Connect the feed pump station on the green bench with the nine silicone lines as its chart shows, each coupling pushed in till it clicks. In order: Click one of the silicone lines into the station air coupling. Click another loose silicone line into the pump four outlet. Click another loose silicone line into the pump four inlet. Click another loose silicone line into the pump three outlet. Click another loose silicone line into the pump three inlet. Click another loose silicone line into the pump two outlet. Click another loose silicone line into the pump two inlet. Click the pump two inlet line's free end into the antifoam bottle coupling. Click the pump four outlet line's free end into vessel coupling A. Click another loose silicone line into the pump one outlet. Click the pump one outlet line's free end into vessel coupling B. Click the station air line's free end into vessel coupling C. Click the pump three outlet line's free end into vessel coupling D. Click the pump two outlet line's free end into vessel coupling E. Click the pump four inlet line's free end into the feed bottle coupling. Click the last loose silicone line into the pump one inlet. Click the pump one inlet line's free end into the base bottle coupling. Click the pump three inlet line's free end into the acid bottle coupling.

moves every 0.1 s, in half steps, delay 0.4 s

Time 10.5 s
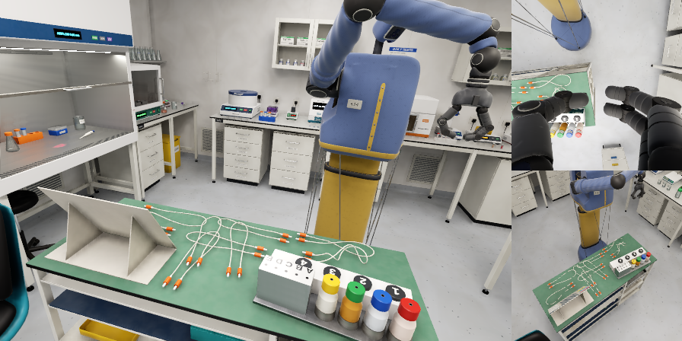C522 R686554487500600496590498457024t500476659i515522660m485522660e577452492

R405548462497506501500e414522508
R400554466497508501500e411524512
R399556472497508501500e412526514
R397558479499508502500e413526517
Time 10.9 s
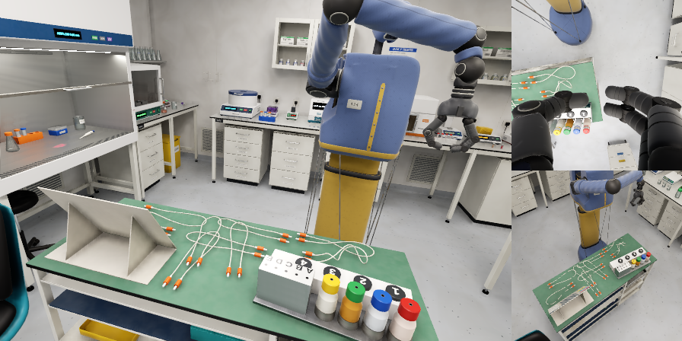C522 R666564475501600494588497453024t500476659i515522660m485522660e561455493

R394562484500508500500e413530520
R396562492500508500500e414532523
R397564500502508501500e417534525
R403562506502508501500e423534527
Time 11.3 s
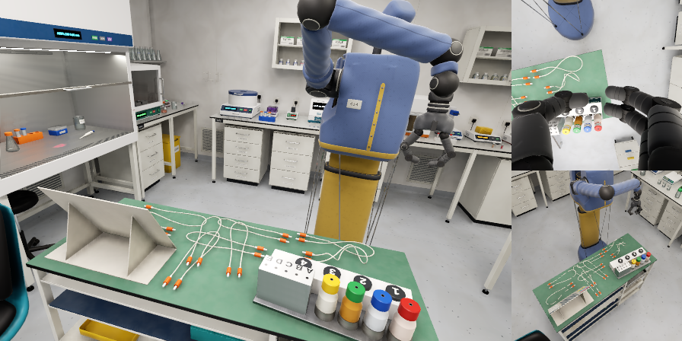C522 R644576467500600493585496448024t500476659i515522660m485522660e542460495

R404562512502508501500e421534530
R410560518502506501500e426534530
R413560524502506501500e429534533
R420556527502506501500e436532532
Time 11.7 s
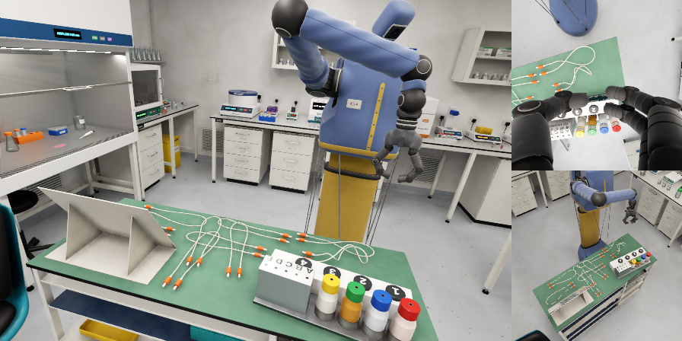C522 R623588465500600493582496444024t500476659i515522660m485522660e524466500

R426554530504508500500e442532531
R434550531504506500500e444530531
R444544531503504499500e453530529
R450540532502506501500e455526528
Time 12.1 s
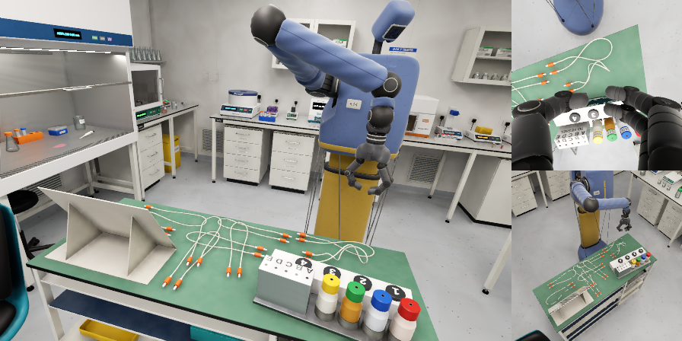C522 R600604469500600495579497439024t500476659i515522660m485522660e508473507

R457534529502506501500e462522525
R464528527503504499500e468518524
R473522523503502499500
R480516520502502501500
